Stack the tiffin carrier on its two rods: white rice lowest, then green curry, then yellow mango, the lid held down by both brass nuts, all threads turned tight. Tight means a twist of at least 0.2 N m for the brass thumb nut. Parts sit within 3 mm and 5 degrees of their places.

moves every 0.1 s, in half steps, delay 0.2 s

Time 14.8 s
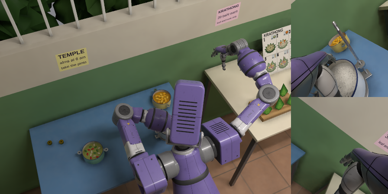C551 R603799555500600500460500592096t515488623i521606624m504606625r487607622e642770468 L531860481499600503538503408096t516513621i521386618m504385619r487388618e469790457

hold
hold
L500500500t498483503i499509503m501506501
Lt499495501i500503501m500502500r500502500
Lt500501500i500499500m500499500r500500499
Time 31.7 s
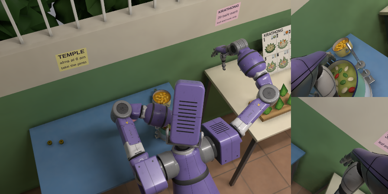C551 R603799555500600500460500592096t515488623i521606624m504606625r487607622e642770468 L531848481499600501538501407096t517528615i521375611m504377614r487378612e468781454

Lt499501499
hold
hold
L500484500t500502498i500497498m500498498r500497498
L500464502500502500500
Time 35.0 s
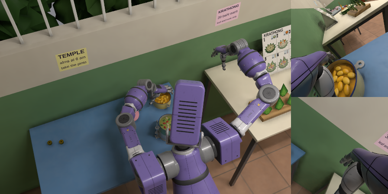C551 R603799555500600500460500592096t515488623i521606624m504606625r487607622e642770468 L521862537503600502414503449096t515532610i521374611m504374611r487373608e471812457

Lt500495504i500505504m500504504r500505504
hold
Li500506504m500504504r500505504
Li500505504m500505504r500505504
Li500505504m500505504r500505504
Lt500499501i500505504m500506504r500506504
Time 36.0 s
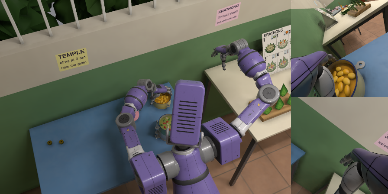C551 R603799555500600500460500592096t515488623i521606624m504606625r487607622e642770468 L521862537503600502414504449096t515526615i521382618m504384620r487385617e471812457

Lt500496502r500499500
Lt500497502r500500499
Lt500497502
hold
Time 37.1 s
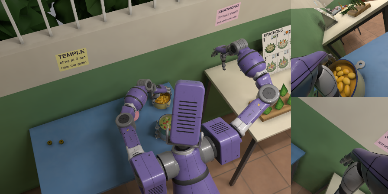C551 R603799555500600500460500592096t515488623i521606624m504606625r487607622e642770468 L521862537503600502414503449096t515514621i521386618m503385620r487388619e471812457

Lt499473504r501504501
hold
L500496500
L500488500
L501470494500496500500
L503448486502490500500
L505428470502478500500
L508420450500462500500e429432470
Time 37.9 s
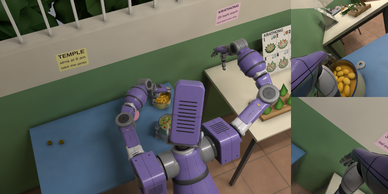C551 R603799555500600500460500592096t515488623i521606624m504606625r487607622e642770468 L521860536503600501415503448096t515514621i521386618m504385620r487388618e470811457

L512420433498452500500
L514420425499448498500
L515422428499448498500
L515420430498446500500
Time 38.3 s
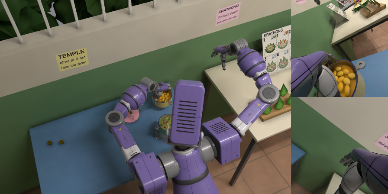C551 R603799555500600500460500592096t515488623i521606624m504606625r487607622e642770468 L522845527501600503430503429096t515513621i521386618m504385620r487388618e457798452

L515420430498446500500t498473503i500512504m501510502
L513420429498446500500e509418480
L513424429498446500500e519420482
L514428431498446500500e527424484
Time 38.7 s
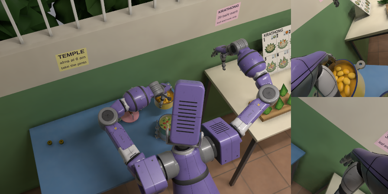C551 R603799555500600500460500592096t515488623i521606624m504606625r487607622e642770468 L525829512501600503461503408096t515513621i521386618m504385620r488388618e452782446

L512444433498448500500t497475503m501511502r500506502e532434487
L510464434498448500500e533460500
L510478434498448501500e539474509
L511490437496448501500
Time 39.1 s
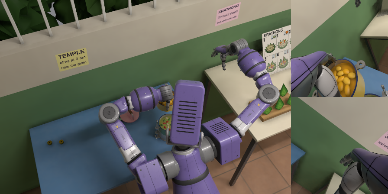C551 R603799555500600500460500592096t515488623i521606624m504606625r487607622e642770468 L527815498500600503498503400096t515513621i522385617m504385619r488387618e456766442

L512496441496456499500
L514498450498472500500
L510500465498488501500
L506498483498496501500
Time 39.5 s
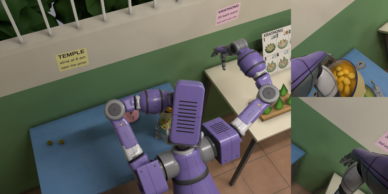C551 R603799555500600500460500592096t515488623i521606624m504606625r487607622e642770468 L529813485500600502533502406096t515513621i522385617m504385619r488387618e464761443

hold
hold
L500498500
L500508500
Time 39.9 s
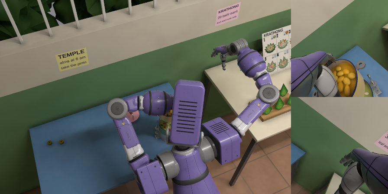C551 R603799555500600500460500592096t515488623i521606624m504606625r487607622e642770468 L531813481499600502538502408096t515513621i522385617m504385619r488387618e466759443

L502522499
L502540499500498500500
L502554499
L500556498e504522515
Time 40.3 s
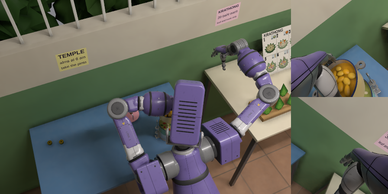C551 R603799555500600500460500592096t515488623i521606624m504606625r487607622e642770468 L531816481500600501538501408096t515513621i522385617m504385619r488387618e466760444

L500548498e505516512
L500536500e506514510
L500528500e502514509
L498522500t498476503i498512504m500512502r501507502e503508505
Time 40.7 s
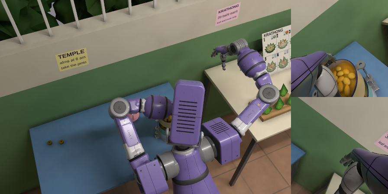C551 R603799555500600500460500592096t515488623i521606624m504606625r487607622e642770468 L531827480499600501539502408096t515513621i522385617m504385619r488387618e467765447

L500516500
L500510500
hold
hold
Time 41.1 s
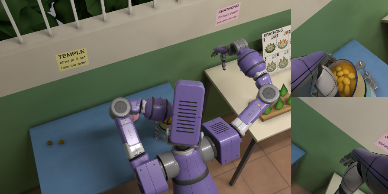C551 R603799555500600500460500592096t515488623i521606624m504606625r487607622e642770468 L531832481499600501539502408096t515513621i521385617m504385619r488388618e468767449

hold
L500504500
L500510498502500500500
L500512498
L500510500
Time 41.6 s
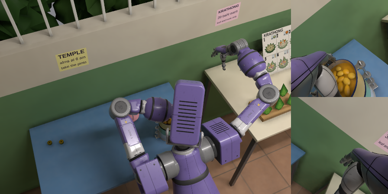C551 R603799555500600500460500592096t515488623i521606624m504606625r487607622e642770468 L531833481500600502539502408096t515513621i521385617m504385619r488388618e468768449

L500506500
hold
hold
L500500500t498483503i499509503m501509502r501505502
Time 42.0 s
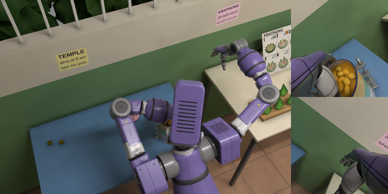C551 R603799555500600500460500592096t515488623i521606624m504606625r487607622e642770468 L531835481499600502539502408096t515513621i521385617m503385619r488388618e468769450

Lt499494501i500503501m500503501r500502501
Lt500501500i500499500m500499500r500499500
Lt500501499i500499499m500499499r500499499
Lt500501499i500498498m500498498r500498498
Lt500501499i500498498m500497498r500497498
Lt500505498i500493495m500494496r500492495
Lt500511495i500491495m500494496r500491494
Lt501511494i500494496
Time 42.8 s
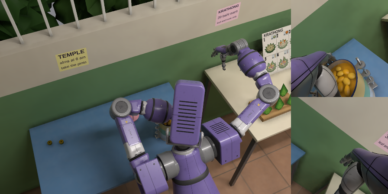C551 R603799555500600500460500592096t515488623i521606624m504606625r487607622e642770468 L531835480499600502539502408096t515516620i521383615m503382618r487385616e468769450

Lt499508495i500498499
Lt500504497i500502502
Lm501500500
hold
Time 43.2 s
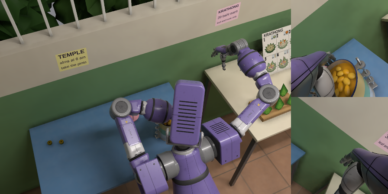C551 R603799555500600500460500592096t515488623i521606624m504606625r487607622e642770468 L531835480499600502539502408096t515528614i521375611m503376614r487376611e468769450

Lt500501499
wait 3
L500488500
L500470500
L500444500
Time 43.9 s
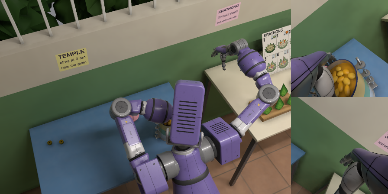C551 R603799555500600500460500592096t515488623i521606624m504606625r487607622e642770468 L531835480499600502539502408096t515530612i521377613m504376614r487376611e468769450

L500424500
L500412500e496456472
L500416500
L500432500
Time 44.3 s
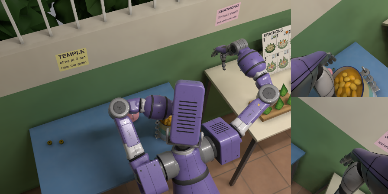C551 R603799555500600500460500592096t515488623i521606624m504606625r487607622e642770468 L531823480499600502539502408096t515530612i521377613m504376614r487376611e467764447

L500456500
L500480500
hold
hold
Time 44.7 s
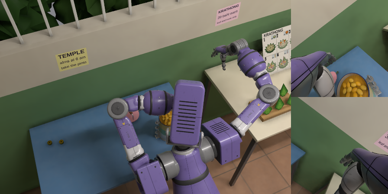C551 R603799555500600500460500592096t515488623i521606624m504606625r487607622e642770468 L531810480499600502539502408096t515530612i521377613m504376614r487376611e467758443

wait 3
Lt500498502i500502502m500501501r500501500
Lt501493505i501507506m500505504r499518505
Lt501488508i502512509m501511508r500563496
Lt497485508i502513508m502515509r502576471
Lt499488506i501511506m502512507r504557454
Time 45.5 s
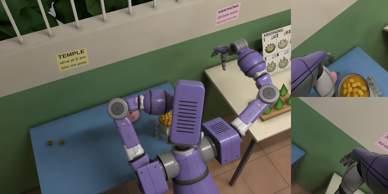C551 R603799555500600500460500592096t515488623i521606624m504606625r487607622e642770468 L531810480499600502539502408096t515528614i522379615m504378615r487381612e467758443

Lt501493503m501507504
hold
Lr500501493
Lr500500495
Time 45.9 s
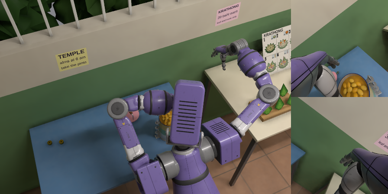C551 R603799555500600500460500592096t515488623i521606624m504606625r487607622e642770468 L531810480499600502539502408096t514513623i523393624m506393625r490459574e467758443

hold
Lt499492502i500502501m500502500
L488500505500508500500t499486502i500508501m500508500
L474500514500516500500t500483501i500512501m500512500
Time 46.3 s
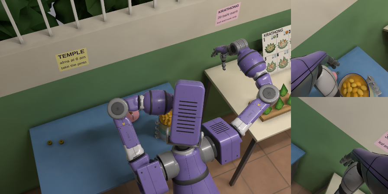C551 R603799555500600500460500592096t515488623i521606624m504606625r487607622e642770468 L531810480499600502539502408096t516512623i523394624m506393625r490460566e467758443

L450502527500530500500t500488500i500510500m500512500
L431506539500544500500t500490500m500512500
L417514546498554500500t500488500i501507499m500512500e396562454
L415524545500556500500t500491500i500511500m500512500e405566448
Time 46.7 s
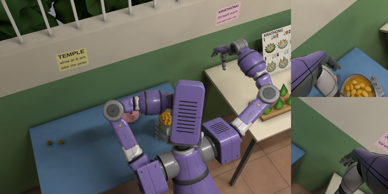C551 R603799555500600500460500592096t515488623i521606624m504606625r487607622e642770468 L526810483499600502528502404074t515495624i523407626m506405625r490460566e459761440

L417536546500554500500i500511500m500512500
L419546544500552500500t500497500i500511500m500505500
L422556543500552502500i500505500m500504500
L427558540500550502500t500501500i500501500m500501500
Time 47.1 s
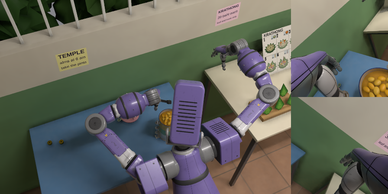C551 R603799555500600500460500592096t515488623i521606624m504606625r487607622e642770468 L509815492500600501490501401051t515484624i523418626m506420625r490460566e440775431

L429560538500548500500t500494499i500503499m500506499r500500499
L427562540500548500500t500499500i500502500m500501500r499500500
L427562540500548500500t500494499i500504499m500503499r500500499
L429560538500548500500t500502500i500500501m500498500r500500501
